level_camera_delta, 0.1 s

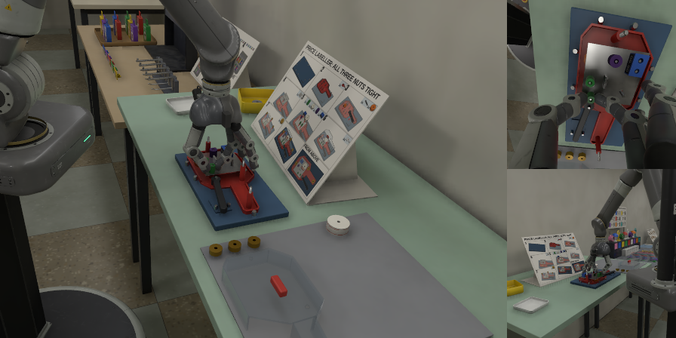R -48 531 912, 0 100 0, 87 0 48, 10, tips 0 -19 175, 30 95 176, 0 14 177, -30 95 176. Base. Camera 1450, 5 51 86, 100 -9 0

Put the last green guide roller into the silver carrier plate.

R500500500500500500502t500497500i500500500m500502500r500500500
